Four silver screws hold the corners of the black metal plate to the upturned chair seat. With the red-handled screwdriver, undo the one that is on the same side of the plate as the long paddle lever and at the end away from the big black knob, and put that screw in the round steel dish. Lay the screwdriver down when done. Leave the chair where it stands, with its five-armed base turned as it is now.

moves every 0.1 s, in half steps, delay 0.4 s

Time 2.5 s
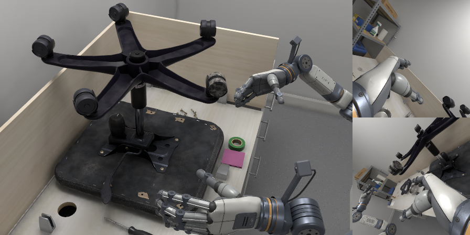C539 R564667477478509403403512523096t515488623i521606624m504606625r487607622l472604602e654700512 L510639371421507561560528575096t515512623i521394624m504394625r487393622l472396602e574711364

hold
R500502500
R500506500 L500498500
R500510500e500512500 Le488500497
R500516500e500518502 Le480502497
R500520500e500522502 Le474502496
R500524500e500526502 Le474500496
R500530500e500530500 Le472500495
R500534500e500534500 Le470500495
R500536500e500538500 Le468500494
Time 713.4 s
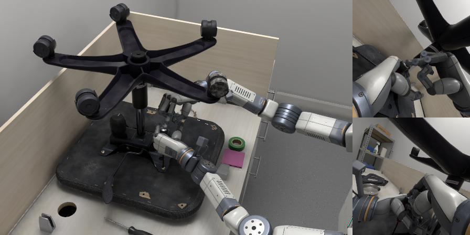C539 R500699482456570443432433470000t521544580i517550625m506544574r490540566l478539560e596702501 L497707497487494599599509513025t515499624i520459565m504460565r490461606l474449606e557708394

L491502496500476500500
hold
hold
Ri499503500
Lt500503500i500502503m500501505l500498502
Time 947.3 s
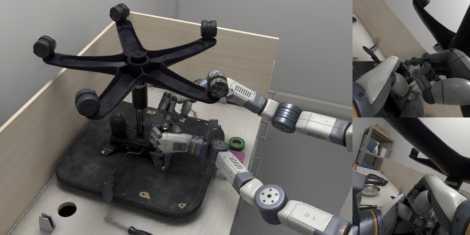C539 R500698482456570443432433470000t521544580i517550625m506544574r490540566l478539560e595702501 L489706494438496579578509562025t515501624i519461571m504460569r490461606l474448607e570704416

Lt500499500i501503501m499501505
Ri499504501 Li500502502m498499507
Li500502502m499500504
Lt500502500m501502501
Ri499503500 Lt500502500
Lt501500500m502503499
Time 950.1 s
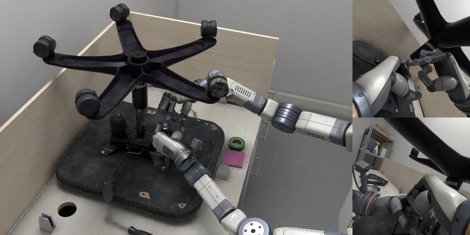C539 R500698482456570443432433470000t521544580i517550625m506544574r490540566l478539560e595702501 L500706497505495600599509495020t515501624i520466573m506465573r490461606l474448607e556707391

Lt500501500i500498497m499498496
Lt500499500i500498497m499498497
Lt500499500i500498497m500497498
Lt500501500
Li501498497m501496499
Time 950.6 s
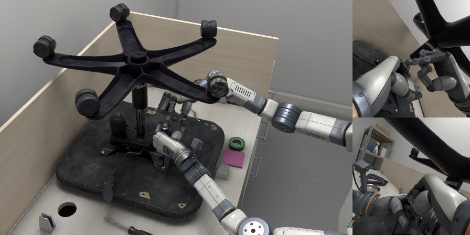C539 R500698482456570443432433470000t521544580i517551625m506544574r490540566l478539560e595702501 L500706497505495600599509495022t515500624i520462568m506463566r490461606l474448607e556708392

Lt500500499
Ri500501500 Lt500499500
R500502500 L500500498500500500500i500498497
L496498499500490500500
L492498500500480500500
L489500502500474500500
Ri500501500 L485500501500466500500
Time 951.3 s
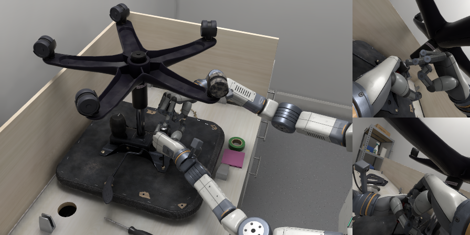C539 R500698482456570443432433470000t521544580i517551626m506544574r490540566l478539560e595702501 L500706497505495600599509496025t515500624i521460565m506461565r490461606l474448607e556707392

L478500499500446500500
L472502495500434500500
Ri499501500 L477502494498440500500
L481502493498452500500
L487502495500464500500
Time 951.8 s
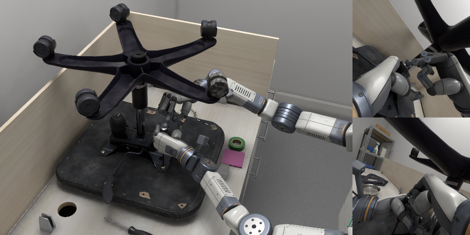C539 R500698482456570443432433470000t521544580i517551625m506544574r490540566l478539560e595702501 L497706497485494599598509515024t515500625i521460565m506461565r490461606l474448607e557707394

L495502497500480500500
hold
L498502500
hold
hold
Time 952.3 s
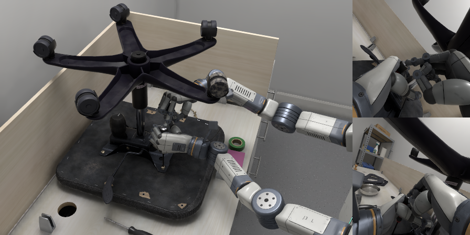C539 R500698482456570443432433470000t521544580i517550625m506544574r490540566l478539560e595702501 L490706495439495579579510561024t515500625i521460564m506460565r490461606l474448607e570704415

Li500502503m500501506
Ri499503500 Lm500499507
Lt500503500i500501504m500499508
Lt500503500i500501504m500499507
Lt500500499i500502503m500501504
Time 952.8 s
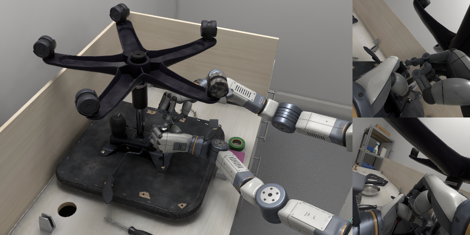C539 R500698482456570443432433470000t521544580i517550625m506544574r490540566l478539560e595702501 L489706494438495579578509562024t515500625i521460565m506461566r490461606l474448607e570704416

Ri499504501 Lt500498500m500504501
R499504498 Li500503502m500504499
Lt500501500m500503498
Ri499503500 Li499503501
R499502498 Lt500499500i498503501
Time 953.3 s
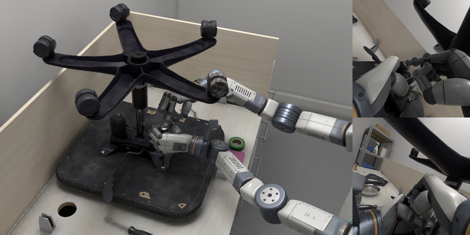C539 R500698482456570443432433470000t521544580i517550625m506544574r490540566l478539560e595702501 L489706494439495579578509562023t515501624i521463571m506462575r490461606l474448607e570704415

Ri499502500 Li498503501
Li498502502
L500500502502502500500i500500501
Ri499504501 L505500503502516500500t500501500i501498501
L511498507500532500500i503497500
R499504498 L517498506500548500500t500501500i503496500
L527498509500564502500t500499500i503497499e452506410
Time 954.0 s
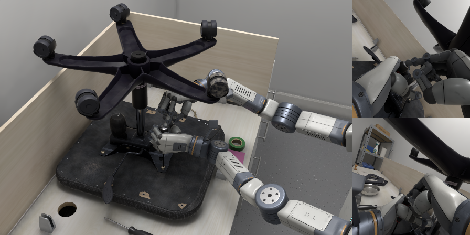C539 R500697482456570443432433470000t521544580i517549625m506544574r490540566l478539560e595702501 L489706494439495579579509561018t515500624i518468574m506465574r490461606l474448607e570704415

L528498505500564502500t500499500i501498498e463496425
L520500501500548500500i499501497
L514502501500532500500t500501500i497504497
Ri499503500 L512500503500526500500t500501500i497505498
L510502500500524500500i497505498e497502489
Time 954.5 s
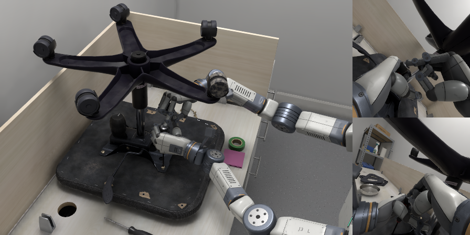C539 R500698482456570443432433470000t521544580i517550625m506544574r490540566l478539560e595702501 L494706497469494595595509531021t515500625i522464574m506465574r490461606l474448607e560708399

L506504499498516500500t500499500i497503500
Ri499505501 Li498501503
R498502500 Li501498505
Ri499506501 Lt500501500i503496503
Lt500501500i503495502
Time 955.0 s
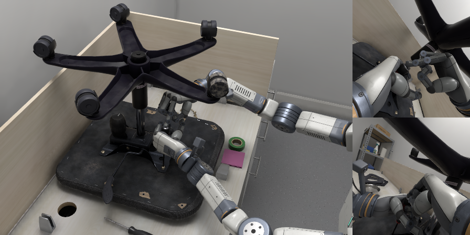C539 R500697482456570443432433470000t521544580i517548625m506544574r490540566l478539560e595702501 L500705497502494600600509498019t515500625i519468571m506465574r490461606l474448607e557708392

Ri499506501 L500500500500500500500i503495502
Li502497500
Lt500499500i501500497
Lt500499500i499501494m500500495
R500502500 Lt500501500i498501493
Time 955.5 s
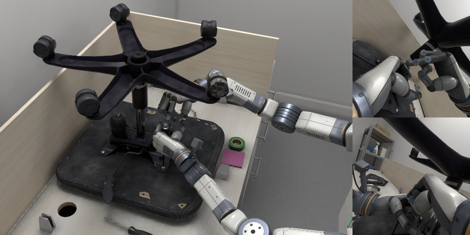C539 R500697482456570443432433470000t521544580i517550625m506544574r490540566l478539560e595702501 L500706497505495600599509495020t515500625i520465575m506465574r490461606l474448607e556708391

Lt500501500i497501493m500499495
Lt500500499i497500493m499498496
Lt500499500i497500494m499498496
R498504500 Li499499495m499498496
Lt500501500i501498497
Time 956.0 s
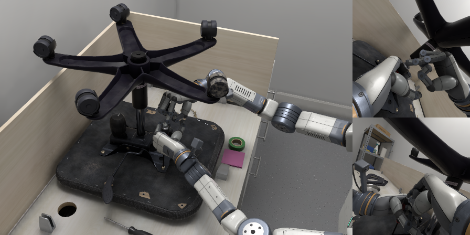C539 R500698482456570443432433470000t521544580i517551625m506544574r490540566l478539560e595702501 L500706496505495600599509495020t515500625i521463571m506465570r490461606l474448607e556708391

R500502500i499503500 Li503497499m500498497
Lt500500499i503496501m501497498
hold
hold
L494498501502488500500i499498497
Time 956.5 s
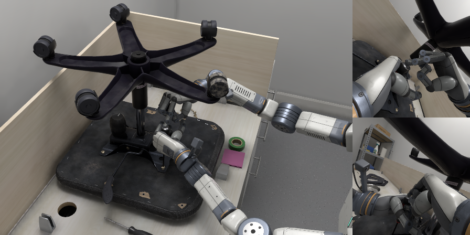C539 R500698482456570443432433470000t521544580i517551625m506544574r490540566l478539560e595702501 L500705497505495600599509495021t515500624i519464566m505464566r490461606l474448607e556707391

L489500502502476500500t500499500i498499495
Ri500502500 L487502501500472500500t500499501i498499494m499497498
L484502500500462500500t500500501i498500494
R498504500i500501500 L476502498500442500500m499497498
L472504495500434500500i500499495
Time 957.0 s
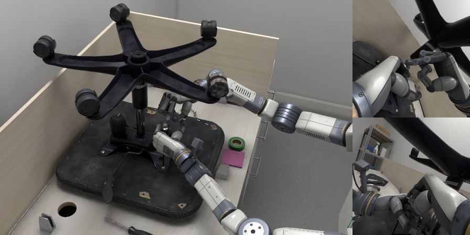C539 R500698482456570443432433470000t521544580i517552626m506544574r490540566l478539560e595702501 L499705497499494600600509501022t515500624i520461568m506463567r490461606l474448607e557707392

L477504494500442498500
L481504493500452498500
L487504495500466500500
Ri499502500
L499504498502496500500
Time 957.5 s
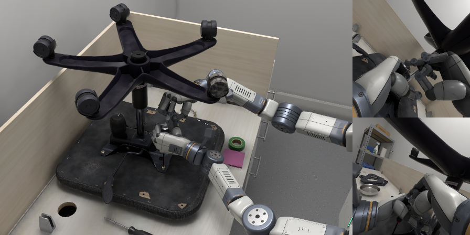C539 R500698482456570443432433470000t521544580i517551625m506544574r490540566l478539560e595702501 L492705496455495589589510545022t515500625i519463565m505462567r490461606l474448607e564706407

hold
hold
R498504500 Lt500502499i500502503m500501505
Lt500500499i500502504m500499507
Li500501504m500499508
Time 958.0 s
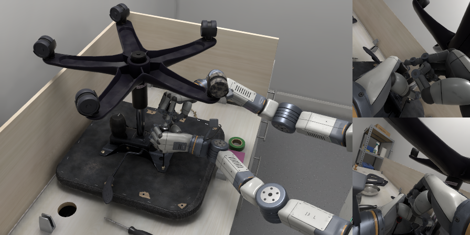C539 R500698482456570443432433470000t521544580i517550625m506544574r490540566l478539560e595702501 L489705494438496579578510562022t515500625i519463565m505462567r490461606l474448607e570704416

L500500502t500501500i500501504m500500506
Ri499503500 Lt500500501i500502503m500503502
Ri499504501 Li500502503
Lt500499500i500501503m501502498
R500502498
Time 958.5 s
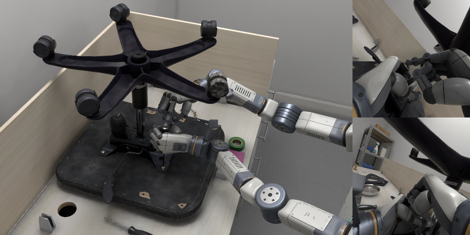C539 R500698482456570443432433470000t521544580i517550625m506544574r490540566l478539560e595702501 L489706494438495578578509562021t515500624i519465569m505462574r490461606l474448607e570704416

Ri499502500
R499504498 Lt500501500
Lt500501500i500499500
Lt500500501
R500502500i499501500 Lt500499500
Lt500499500
L503500503500510500500
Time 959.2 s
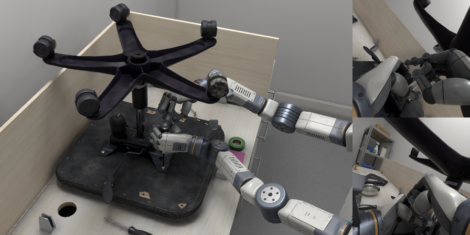C539 R500698482456570443432433470000t521544580i517550625m506544574r490540566l478539560e595702501 L489706494439495579578509562019t515500624i519467574m506465574r490461606l474448607e570704416

R499504498i499502500 L509498506500526500500t500501500
R499504498i499503500 L513498505500542500500t500501500e447512421
L521498507500560500500e446504409
L527500507500568500500e455500413
Ri499504500 L522502501500554500500t500499500
L515502499498536500500t500499500
L511500498500528500500t500501500i501500500
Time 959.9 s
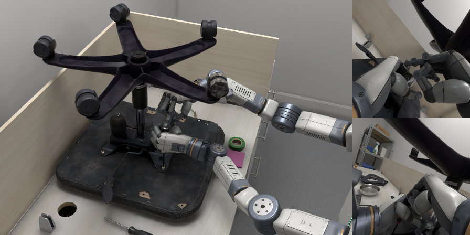C539 R500697482456570443432433470000t521544580i517549625m506544574r490540566l478539560e595702501 L492705496453495588588509547019t515500625i519466574m506465574r490461606l474448607e563706406

L511500498500526500500t500501500e497504487
Ri499504500 L506504499500520500500t500500499i501499500e500500492
L502502500500510500500t500499500
Ri499504501 L500502500
Lt500501500
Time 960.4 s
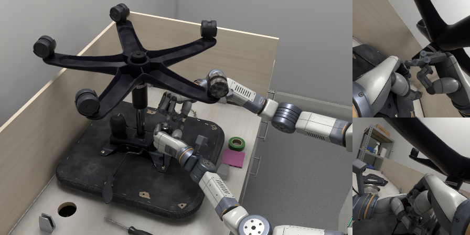C539 R500697482456570443432433470000t521544580i517549625m506544574r490540566l478539560e595702501 L499705497496495600599509504019t515500625i519466574m506465574r490461606l474448607e556707392

Li499501500
Ri499504500 Lt500499500i499499495m500500494
Lt500499500
Ri499503500 Lm500499495
Lm500498497
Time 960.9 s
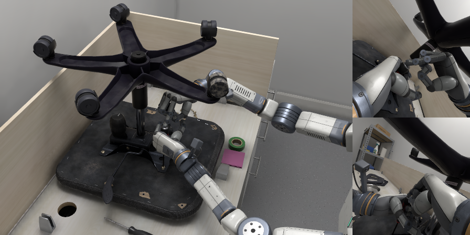C539 R500698482456570443432433470000t521544580i517551625m506544574r490540566l478539560e595702501 L500706497505495600599509495020t515500624i520465574m506465574r490461606l474448607e556707391

Lt500501500m500497498
Lt500501500m499497498
Lt499500500m499497498
Ri499502500 Lt500499500m499497497
hold
Lm501498497
Ri500501500 Lt500501500
Lm501497498
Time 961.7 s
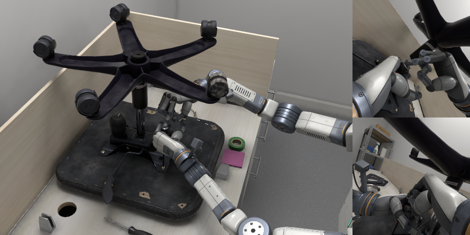C539 R500698482456570443432433470000t521544580i517551625m506544574r490540566l478539560e595702501 L500705497505495600599509495021t515500624i519464569m505463567r490461606l474448607e556707391

Lt500501500m501497498
L496498499500494502500
L492498500500484500500m500497499
L490500500500476500500t500499500m499496499
L487500501500470502500t500501500m498496499
R500502500 L482500500500454502500t500501500
Ri499501500 L472502497500436500500t500499500
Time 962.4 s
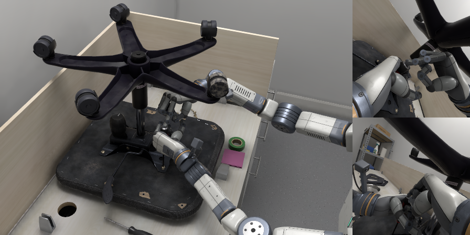C539 R500698482456570443432433470000t521544580i517551625m506544574r490540566l478539560e595702501 L500706497503495600600509497022t515500624i519464569m506462565r490461606l474448607e556707392

L473504493498436500500
L479504493498448500500
L483504492500458500500
L491502494500474500500
L497502497500490500500
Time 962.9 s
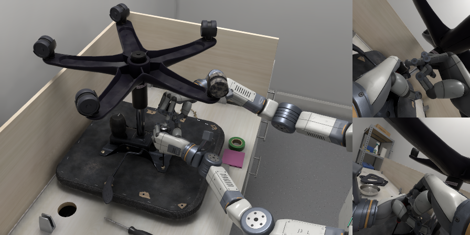C539 R500697482456570443432433470000t521544580i517550625m506544574r490540566l478539560e595702501 L493705496461494592591509540022t515500624i519464569m505461566r490461606l474448607e562706405

hold
Ri499503500
Lt500501500i500502503m500501504
Lm500500506
Ri499503500 Li500501503m500499507
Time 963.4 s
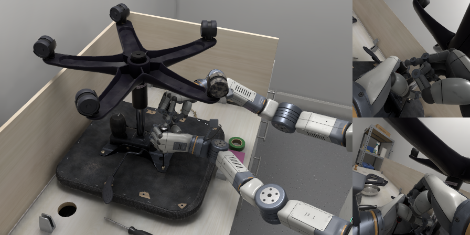C539 R500697482456570443432433470000t521544580i517549625m506544574r490540566l478539560e595702501 L489705494438496579578509562021t515499625i519464569m505461566r490461606l474448607e570704415

Ri499504500 Li500501504m500499508
hold
Li499501503m500503502
Li499501500m500503498
Ri499504501 Li499501498m500503497
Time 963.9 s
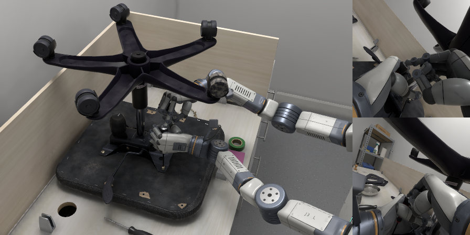C539 R500697482456570443432433470000t521544580i517549625m506544574r490540566l478539560e595702501 L489706494439495579578509561021t515500625i519466573m505461573r490461606l474448607e570704415

Li500500495m500501497
Li501500495
Ri499505501 Li501499496
Li502498499
Li501498501
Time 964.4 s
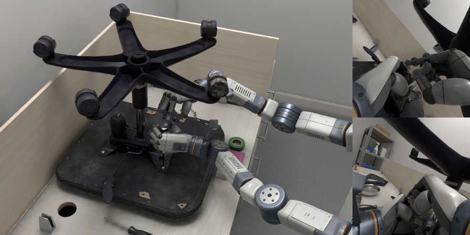C539 R500697482456570443432433470000t521544580i517550625m506544574r490540566l478539560e595702501 L489706494439495579578509561019t515500625i518467575m505464575r490461606l474448607e570704415

Li501499504
L505500503500514500500i499500506
L513498507500532500500i498500505
L517498506502550500500i497501503e447512415
Ri499503500 L525498508502566500500i497502500
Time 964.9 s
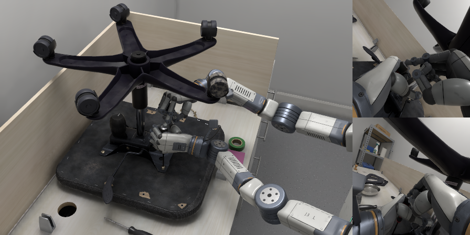C539 R500698482456570443432433470000t521544580i517551625m506544574r490540566l478539560e595702501 L489706494439495579579509561020t515500625i520465571m505464573r490461606l474448607e570704415

L525500506500564500500i498503496
L520500503498546500500t500501500i501502493
L516500502500532500500i502502492
L514500501500528500500t500499500i503500494e496502485
L511502498500526500500t500499500i503499498e495498488
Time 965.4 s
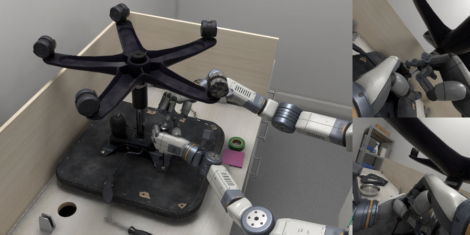C539 R500698482456570443432433470000t521544580i517550625m506544574r490540566l478539560e595702501 L495705496476494597596509525020t515500625i517466577m505464573r490461606l474448607e559707399

L506504499500516500500i503497502e499502494
Ri499505501 Li501497505
Li499497506
Ri499505501 Li498498507
L500500500500500500500i498499505
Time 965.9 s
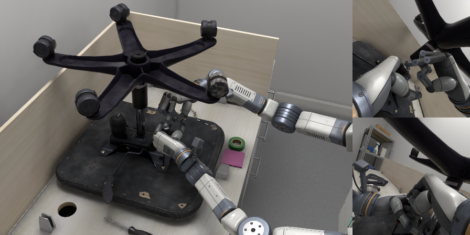C539 R500697482456570443432433470000t521544580i517550625m506544574r490540566l478539560e595702501 L500705497505495600599509496019t515500625i520467569m505464573r490461606l474448607e556707391

Li499499496m501500494
Li500501494
Lt500501500i500501494m501499495
Li501501493m500498496
Ri499503500 Lt500500499i501501493
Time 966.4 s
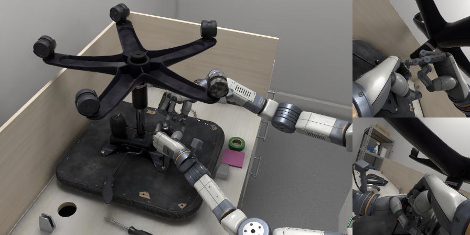C539 R500698482456570443432433470000t521544580i517551625m506544574r490540566l478539560e595702501 L501705497506495600599509495021t515500625i519464578m505464573r490461606l474448607e556707391

Lt500499500i502500494m500498496
Li501499495
Lt500501500i501498498m501498497
Li499496500
hold
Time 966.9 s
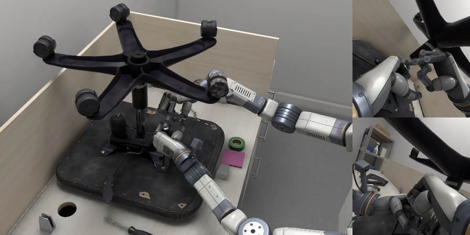C539 R500698482456570443432433470000t521544580i517551625m506544574r490540566l478539560e595702501 L501705497506495600599509495021t515500624i520465568m505464567r490461606l474448607e556707391

hold
L494500501500488500500
L489500502500478500500
L487500501500472500500
L484500500500466500500
